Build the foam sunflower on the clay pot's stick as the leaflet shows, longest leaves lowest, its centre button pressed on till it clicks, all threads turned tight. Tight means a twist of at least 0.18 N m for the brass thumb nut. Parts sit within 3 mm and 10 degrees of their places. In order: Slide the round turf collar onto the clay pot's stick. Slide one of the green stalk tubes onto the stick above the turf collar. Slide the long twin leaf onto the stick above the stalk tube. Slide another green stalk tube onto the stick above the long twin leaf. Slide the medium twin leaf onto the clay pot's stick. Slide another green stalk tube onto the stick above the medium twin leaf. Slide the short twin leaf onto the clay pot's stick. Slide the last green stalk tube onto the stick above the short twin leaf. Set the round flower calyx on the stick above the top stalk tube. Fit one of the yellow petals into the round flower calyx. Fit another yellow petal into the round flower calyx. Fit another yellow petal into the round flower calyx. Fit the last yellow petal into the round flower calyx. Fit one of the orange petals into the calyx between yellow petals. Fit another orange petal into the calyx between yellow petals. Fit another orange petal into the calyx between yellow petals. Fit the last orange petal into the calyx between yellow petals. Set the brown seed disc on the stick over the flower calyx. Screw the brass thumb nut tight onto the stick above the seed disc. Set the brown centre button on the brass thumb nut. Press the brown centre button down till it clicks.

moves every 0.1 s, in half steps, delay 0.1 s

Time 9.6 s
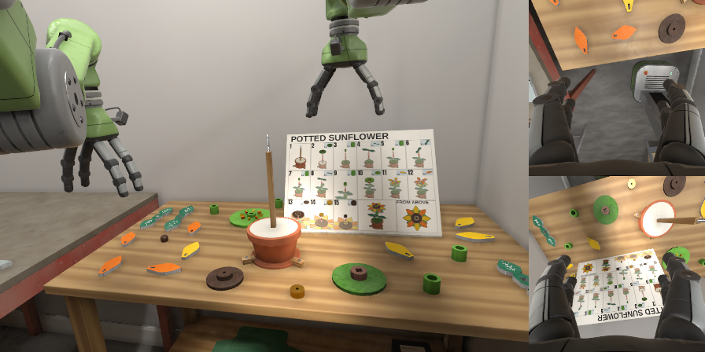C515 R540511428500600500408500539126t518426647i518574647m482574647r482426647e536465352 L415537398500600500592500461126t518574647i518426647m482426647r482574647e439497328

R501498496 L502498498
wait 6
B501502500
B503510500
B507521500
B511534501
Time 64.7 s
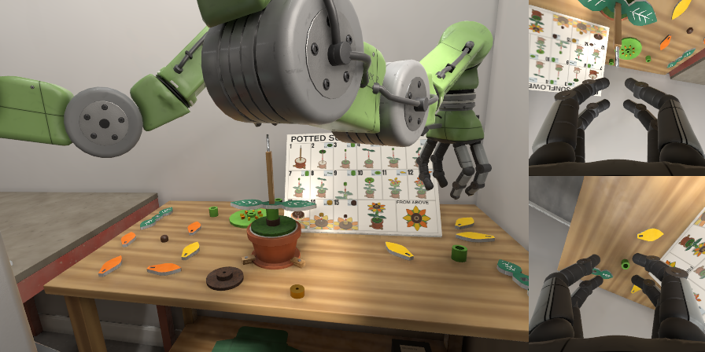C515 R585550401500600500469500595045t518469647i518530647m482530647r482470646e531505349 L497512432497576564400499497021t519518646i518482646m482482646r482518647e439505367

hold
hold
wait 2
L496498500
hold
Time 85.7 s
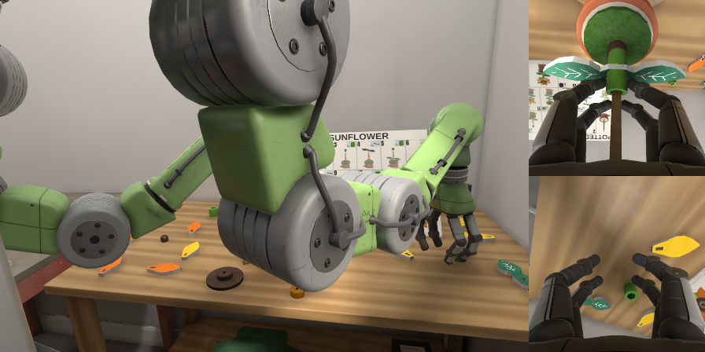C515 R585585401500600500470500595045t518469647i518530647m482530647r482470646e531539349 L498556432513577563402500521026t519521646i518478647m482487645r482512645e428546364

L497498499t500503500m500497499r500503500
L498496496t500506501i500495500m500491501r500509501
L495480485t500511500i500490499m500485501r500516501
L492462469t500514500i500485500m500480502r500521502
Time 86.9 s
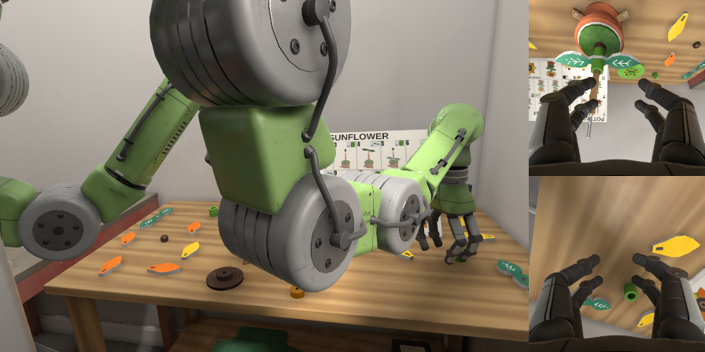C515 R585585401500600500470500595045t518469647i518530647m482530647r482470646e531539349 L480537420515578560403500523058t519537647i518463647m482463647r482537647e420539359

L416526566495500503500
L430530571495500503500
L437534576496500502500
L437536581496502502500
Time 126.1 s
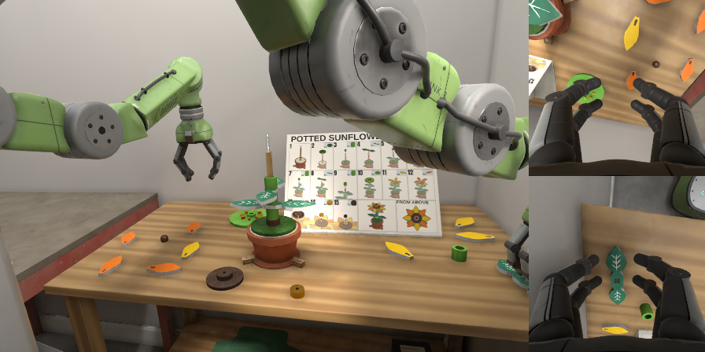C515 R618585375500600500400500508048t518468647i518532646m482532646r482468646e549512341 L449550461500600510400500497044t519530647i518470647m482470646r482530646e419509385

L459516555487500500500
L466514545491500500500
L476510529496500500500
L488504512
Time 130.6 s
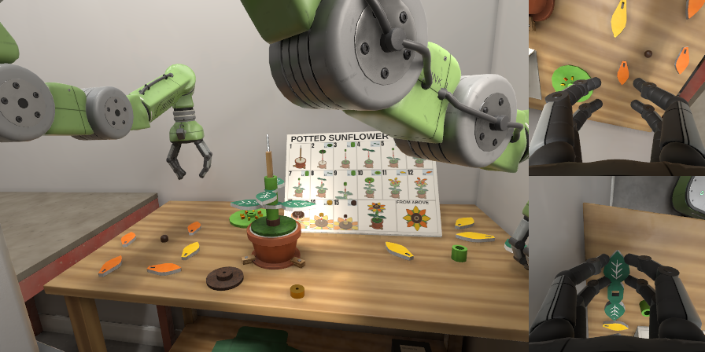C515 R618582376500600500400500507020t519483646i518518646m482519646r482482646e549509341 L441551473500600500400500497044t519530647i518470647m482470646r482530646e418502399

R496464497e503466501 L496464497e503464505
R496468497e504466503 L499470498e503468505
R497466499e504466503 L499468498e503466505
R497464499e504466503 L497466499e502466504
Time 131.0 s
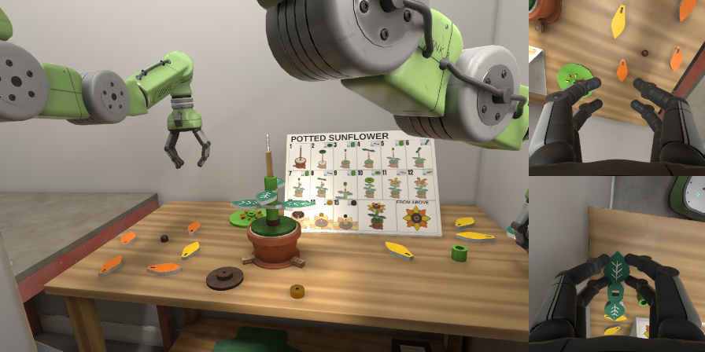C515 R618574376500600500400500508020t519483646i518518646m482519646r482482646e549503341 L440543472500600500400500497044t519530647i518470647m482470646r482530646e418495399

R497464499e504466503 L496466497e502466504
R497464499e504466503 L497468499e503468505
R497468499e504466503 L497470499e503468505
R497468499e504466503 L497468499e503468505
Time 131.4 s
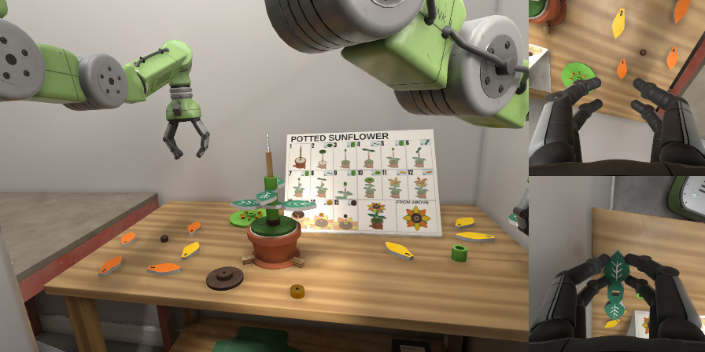C515 R618567376500600500400500508020t519483646i518519646m482519646r482481646e549496341 L440536472500600500400500497044t519530647i518470647m482470646r482530646e418489399

R497468499e503466501 L496468497e502468504
R497468499e501466502 L496468497e502468504
R496476497e501466502 L497476499e502470504
R496486497e504476503 Le502482504
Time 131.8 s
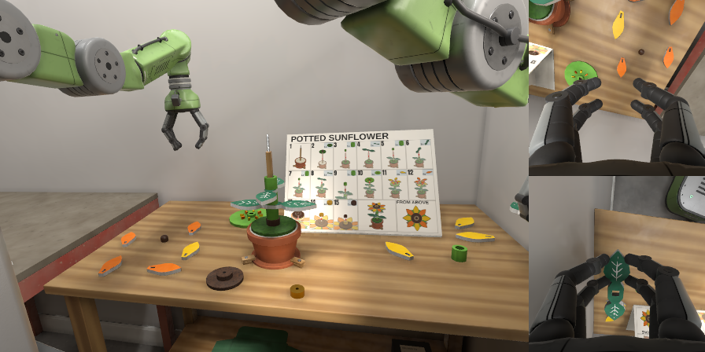C515 R618561376500600500400500507020t519483646i518519646m482519646r482481646e549489341 L440530472500600500400500497044t519530647i518470647m482470646r482530646e418482399

Re504488503
hold
hold
R481488507500492500500
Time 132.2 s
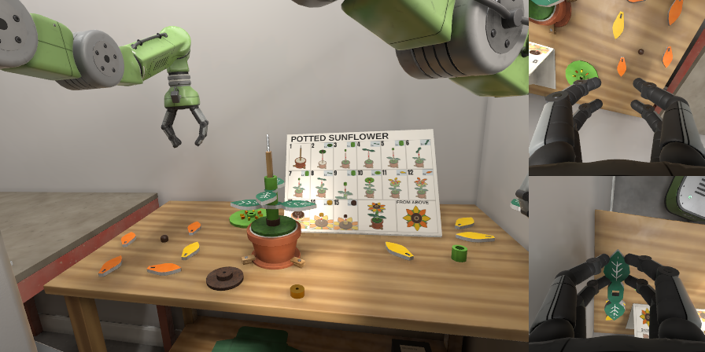C515 R618560376500600500400500507020t519483646i518519646m482519646r482481646e549486341 L440529472500600500400500497044t519530647i518470647m482470646r482530646e418480399

R460476514500484500500
R438466523500474500500 L496498497
R423458530500466500500i501488496m501489497r501511496
R411452536500460500500
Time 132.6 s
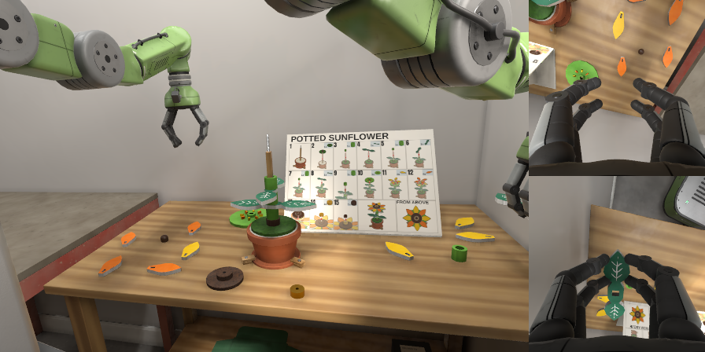C515 R611556379500600500400500497020t519483646i518519646m482519646r482481646e543489341 L441528472500600500400500497044t519530647i518470647m482470646r482530646e418480399

R403448539500456500500
R410450538499458503500
R419456534499462503500
R426460531499466503500i501487495m501488496r501511496
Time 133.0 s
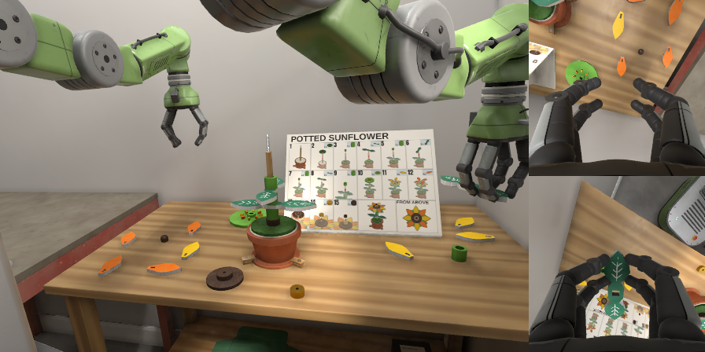C515 R593547386501600500405501469020t519483646i518519646m482519646r482481646e531492340 L440528472500600500400500497044t519530647i518470647m482470646r482530646e418480399

R428460530499466503500
R421456533499462503500
R409450537500456500500
R400446541500454500500
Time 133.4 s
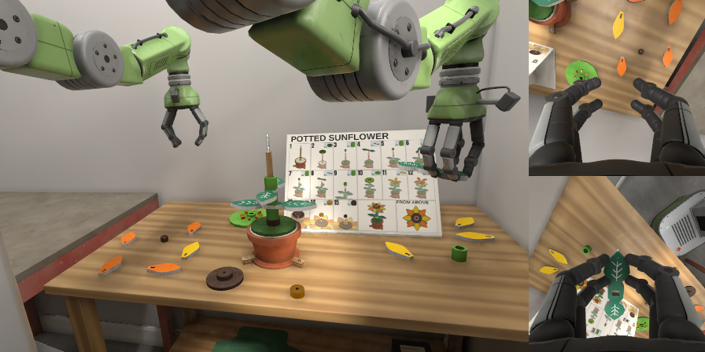C515 R578538393500600500416500446020t519483646i518519646m482519646r482481646e523491340 L440528472500600500400500497044t519530647i518470647m482470646r482530646e418480399

R400446541499454503500
R400446541499454503500
R400446541499454503500
R400446541500454500500
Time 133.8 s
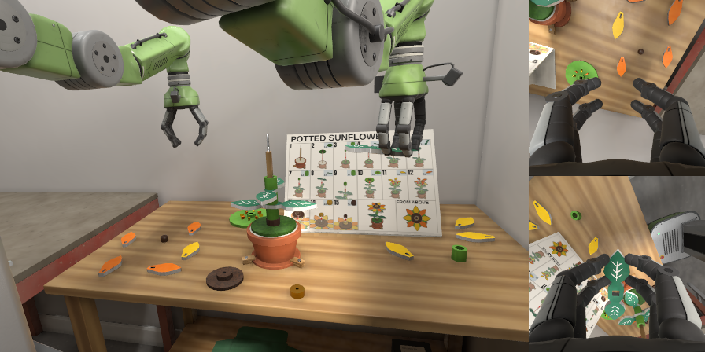C515 R558527401500600500437500422020t519483646i518519646m482519646r482481646e514486341 L440528472500600500400500497044t519530647i518470647m482470646r482530646e418480399

R402448540500454500500
R407450537499456503500e474450515 Le501502502
R416456533499462503500
R442480523501474502500
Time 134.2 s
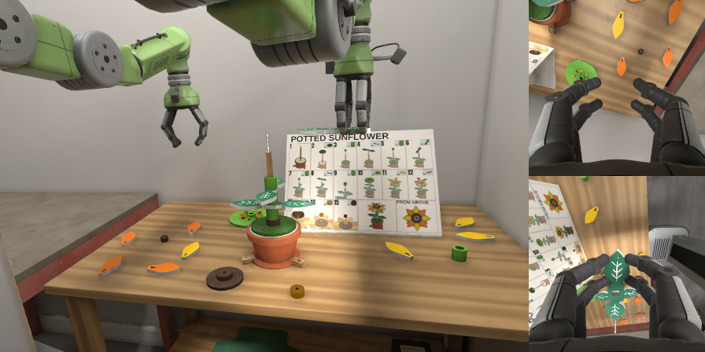C515 R538517410501600500465500406020t519483646i518519646m482519646r482481646e508478342 L440528472500600500400500497044t519530647i518470647m482470646r482530646e418480399

R468508511501484502500i501487495m501488496r501511496
R488512503i501487495m501488496r501511496
Ri501487495m501488496r501511496
Ri501487495m501488496r501511496
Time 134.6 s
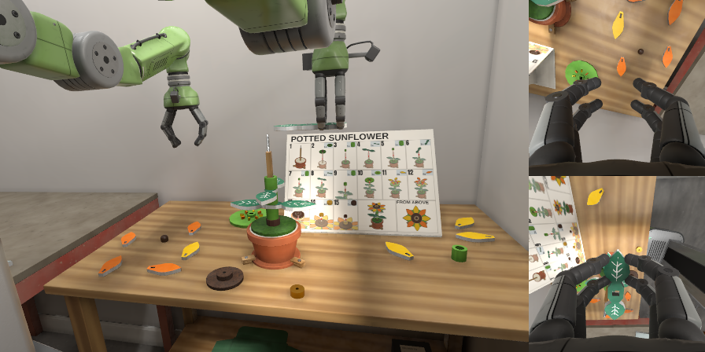C515 R530516413500600500478500402020t519483646i518518646m482519646r482481646e505477344 L440529473500600500400500497044t519530647i518470647m482470646r482530646e418480399

Ri501487495m501488496r501511496
Ri501487495m501488496r501511496
Ri501487495m501488496r501511496
Ri501487495m501488496r501511496
R501498497i501487495m501488496r501511496
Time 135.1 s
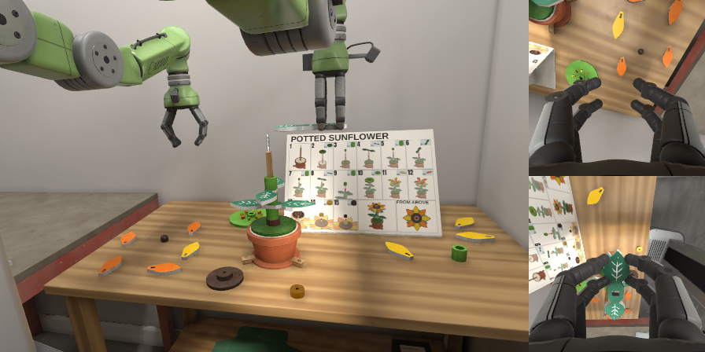C515 R530516413500600500478500403020t519483646i518518646m482519646r482481646e506477344 L440528472500600500400500497044t519530647i518470647m482470646r482530646e418480399

Ri501487495m502488496r502511496
Ri502487495m502488496r502511496
Ri502488495m502488496r502511496
Ri502488495m502488496r502511496
R490498502500498500500i502487496m502488496r502511496
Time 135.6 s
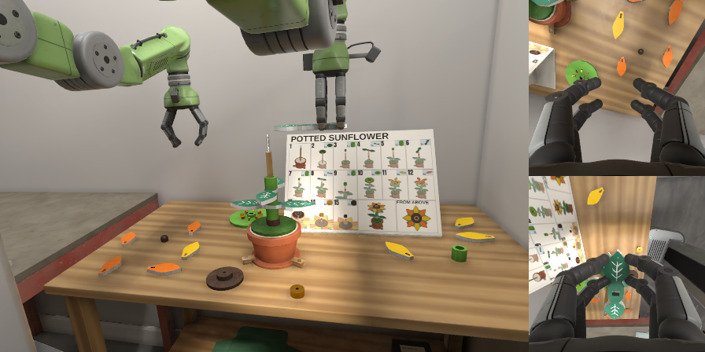C515 R530516413500600500478500403020t519483646i518519646m482519646r482481646e506477344 L440528473500600500400500497044t519530647i518470647m482470646r482530646e418480399

R475500512i502487496m502488496r502511496
R457500522500496500500i502487496m502488496r502511496
R448500531500494500500i502487495m502488496r502511496
R445500533500494500500i502487495m502488496r502511496
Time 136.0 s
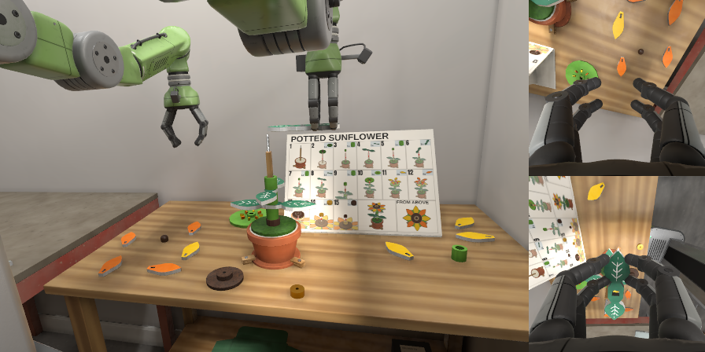C515 R526516416500600500479500402020t519483646i518519646m482519646r482481646e504477345 L440528472500600500400500497044t519530647i518470647m482470646r482530646e418480399

R443500534502494499500i502487495m502488496r502511496
R444500531i502487496m502488496r502511496
R447498529503496501500i502487496m502488496r502511496
R460500523501496502500i502487496m502488496r502511496
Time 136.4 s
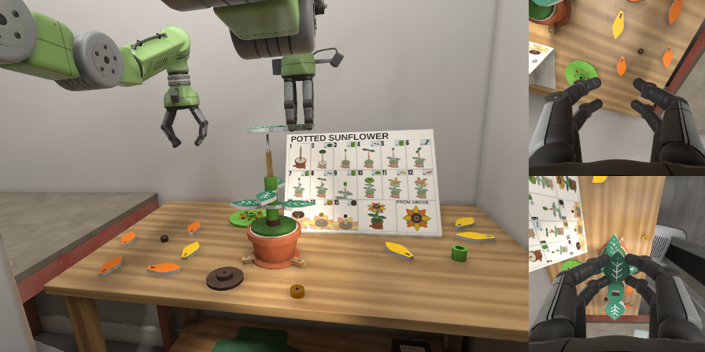C515 R514516423501600500483500401020t519483646i518519646m482519646r482481646e501477350 L440529473500600500400500497044t519530647i518470647m482470646r482530646e418480399

R477504513i502487495m502488496r502511496
R491512504i502487495m502488496r502511496
R497520499i502487495m502488496r502511496
R500532496i502487495m502488496r502511496
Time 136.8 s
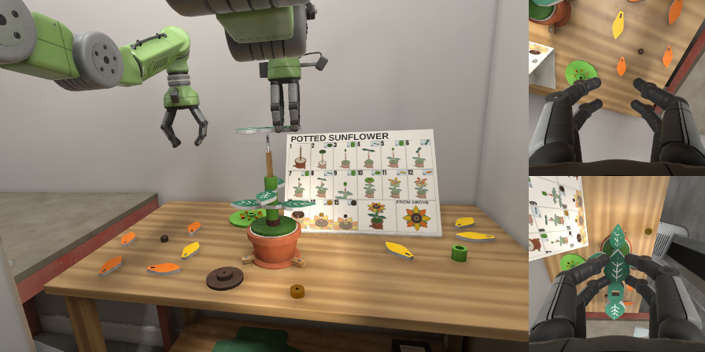C515 R508518427500600500485500401020t519483646i518519646m482519646r482481646e500477353 L440529473500600500400500497044t519530647i518470647m482470646r482530646e418480399

R500546496502500499500i502487495m502488496r502511496
R500546496i502487495m502488496r502511496
R499534498i502487495m502488496r502511496
R501520497i502487495m502488496r502511496
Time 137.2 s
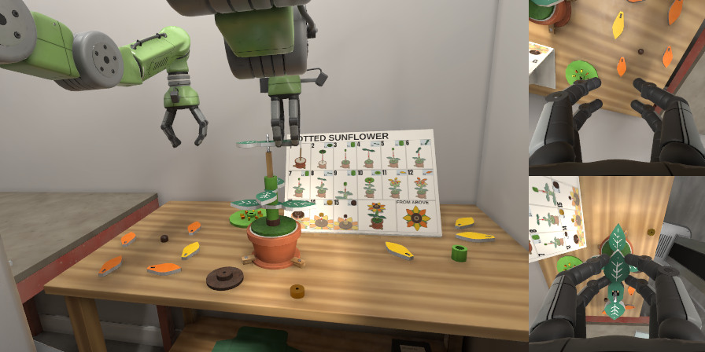C515 R508526427500600500485500401020t519483646i518519646m482519646r482481646e499483352 L440528473500600500400500497044t519530647i518470647m482470646r482530646e418480399

R501514497i502488496m502488496r502511496
R501510497i502488496m502488496r502511496
Ri502487495m502488496r502511496
Ri502487495m502488496r502511496
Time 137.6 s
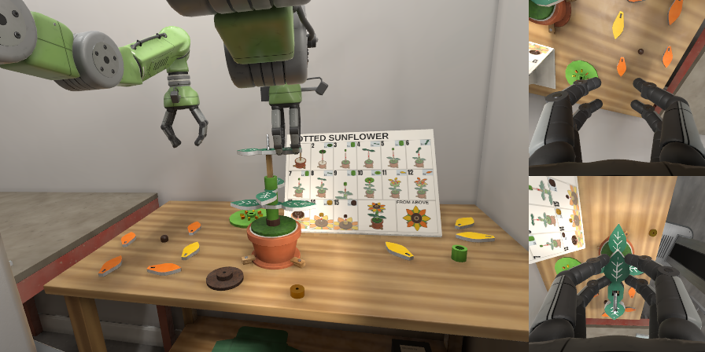C515 R508530427500600500485500401020t519483646i518519646m482519646r482481646e499485352 L440529473500600500400500497044t519530647i518470647m482470646r482530646e418480399

Ri502487495m502488496r502511496
Ri502487495m502488496r502511496
R499512498i502488495m502488496r502511496
R498532496i502488495m502488496r502511496
R500548496i502487496m502488496r502511496
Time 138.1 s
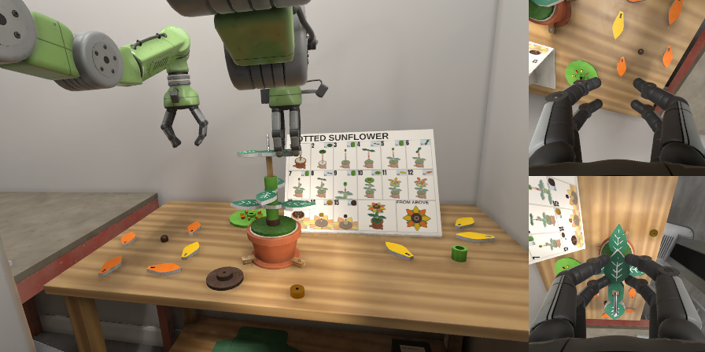C515 R508532427500600501485501401020t519483646i518519646m482519646r482481646e499486352 L440528473500600500400500497044t519530647i518470647m482470646r482530646e418480399

R501556497i502487496m502488496r502511496
R501548497i502487496m502488496r502511496
R499534498i502487495m502488496r502511496
R499518498i502487495m502488496r502511496
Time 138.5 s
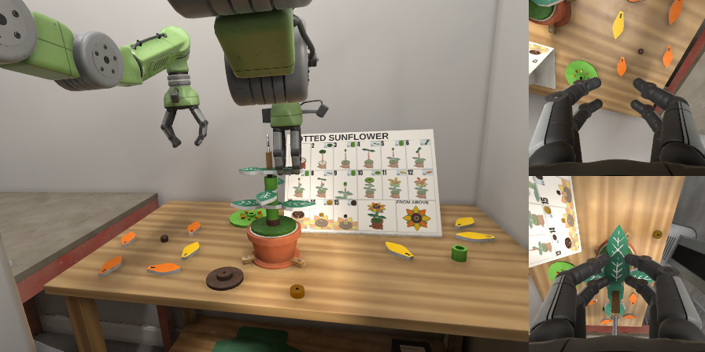C515 R508542427500600500485500401020t519483646i518519646m482519646r482481646e499491351 L440529473500600500400500497044t519530647i518470647m482470646r482530646e418480399

R501506497i502487495m502488496r502511496
Ri502487495m502488496r502511496
Ri502487495m502488496r502511496
R499500498i502487495m502488496r502511496
Rt499505498i501494498m501494498r501506498 L490498494
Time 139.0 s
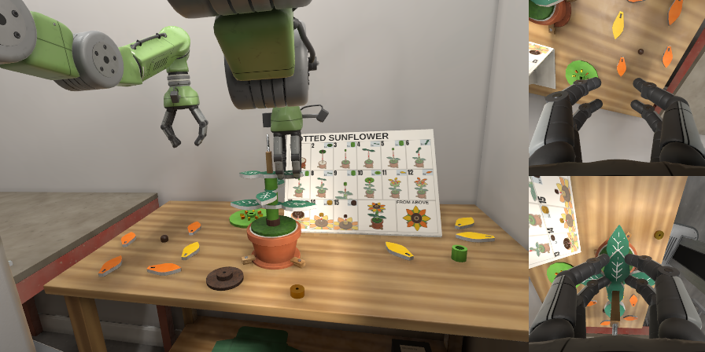C515 R508544427500600501485501401020t519483646i518519646m482519646r482481646e499492350 L440528472500600500400500497044t519530647i518470647m482470646r482530646e418480399

R499500498500498500500t500501500i500500501m500500501r500500501 L474498488
Rt500499500i500501500m500501500r500499500 L452498478
Rt500498500i500501500m500501500r500498500 L430498469498500501500
Rt500498499i500501499m500502499r500498499 L416498462
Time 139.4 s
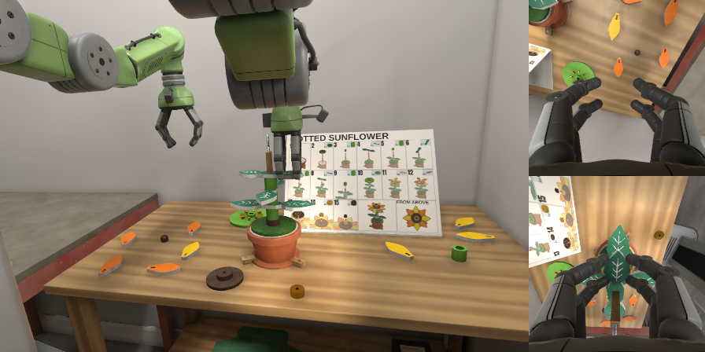C515 R508544427500600501486501401023t519482647i518520647m482521647r482480647e499492350 L435528471500600501400500497044t519530647i518470647m482470646r482530646e416482397

Rt500497500i500502500m500502500r500497500 L412498464
R501498497t500490500i500509500m500509500r500491500 L423498468
Rt499487500i500513500m500510500r500488500 L444498476
R503486496t499491500i500509500m500508500r500492500 L466498485
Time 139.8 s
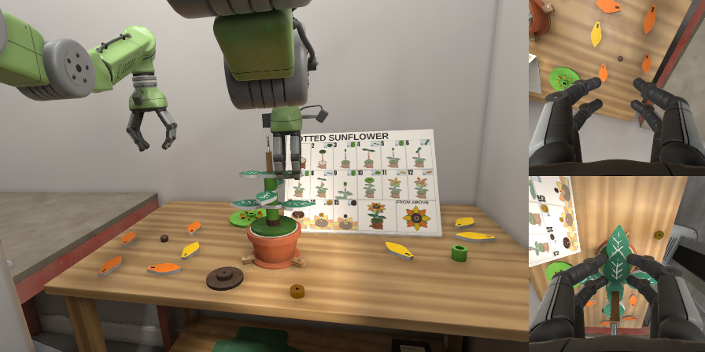C515 R508544427500600501486501401031t519477647i518524646m482524646r482476646e499492350 L418528464500600500400500497044t519530647i518470647m482470646r482530646e409484389

R505466497i500504500
R518444496500504500500 L498498496
R543430493500508500500
R566448489500522500500
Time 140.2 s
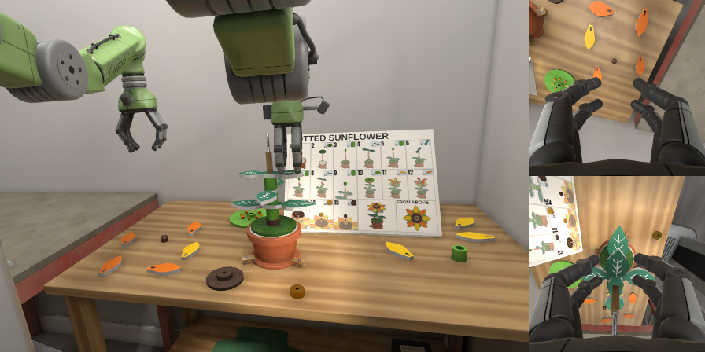C515 R510538427500600501485501401048t518468647i518532646m482532646r482468646e500489351 L414528462500600500400500497044t519530647i518470647m482470646r482530646e407484388

R580488487500544500500
R588522485498562501500
R589534487498566501500
R588536489499566498500
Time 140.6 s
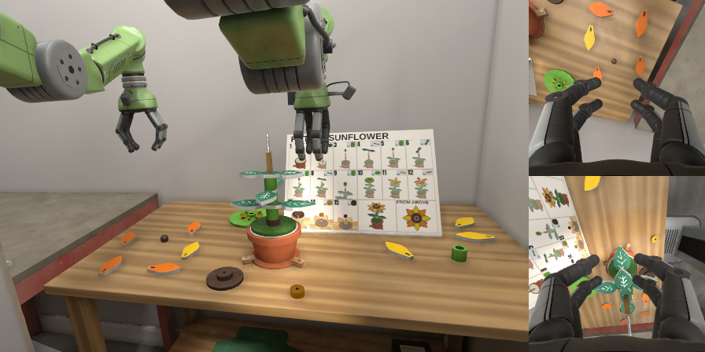C515 R525534425500600501458500409048t518468647i518532646m482532646r482468646e505488351 L414528462500600500400500497044t519530647i518470647m482470646r482530646e407484388

R585536488501566497500 L499498498
R584536487501568497500
R584536487502566499500
R584536487502566499500
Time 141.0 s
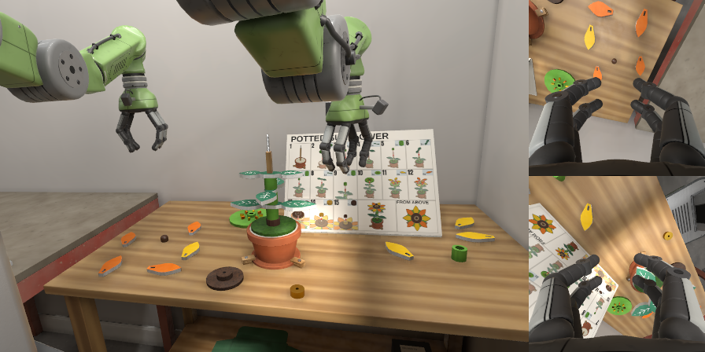C515 R543541423500600500421500439048t518468647i518532646m482532646r482468646e512491353 L414528462500600500400500497044t519530647i518470647m482470646r482530646e407484388

R585536488501566497500
R585536488499566498500
R585536488502566499500
R584538487504566498500
